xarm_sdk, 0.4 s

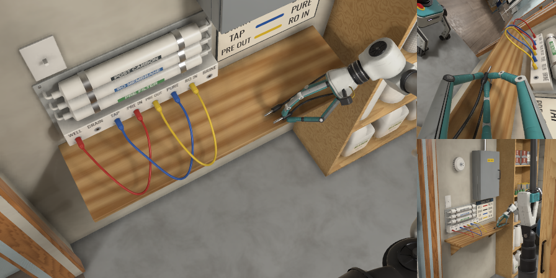R 549 -359 820, 18 77 -61, 92 10 39, 13, tips 0 -14 199, 9 5 198, -11 7 199. Base. Camera 61 162 2092, 37 -21 -90, -49 -87 0
arm.set_servo_cartesian([548.9, -359.4, 820.0, 147.5, -43.5, 119.9])
arm.set_gripper_position(61)
arm.move_thumb(0.0, -14.0, 199.4)
arm.move_index(9.4, 5.0, 198.4)
arm.move_middle(-11.3, 7.3, 198.8)
base.move(0.0, 0.0, 0.0)

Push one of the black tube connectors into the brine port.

arm.set_servo_cartesian([565.2, -336.2, 830.5, 151.3, -48.8, 102.6])
arm.set_gripper_position(0)
arm.move_thumb(0.0, -7.9, 197.7)
arm.move_index(8.3, 4.0, 198.4)
arm.move_middle(-6.3, 0.3, 196.8)
